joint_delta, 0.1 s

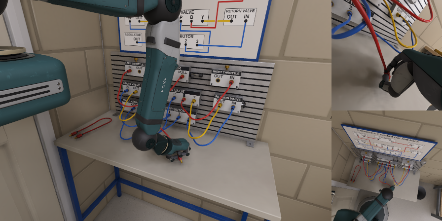R joints 26 84 111 -68 15, 479 -178 13, 32 2 -95, 76 -60 25, 1, tips 18 35 105, 18 58 108, 7 44 68. Torso joints 787. Camera -59 -391 466, 81 43 -39, 47 -88 2

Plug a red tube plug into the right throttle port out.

R500495505500500499t501512494i503486492m500500498
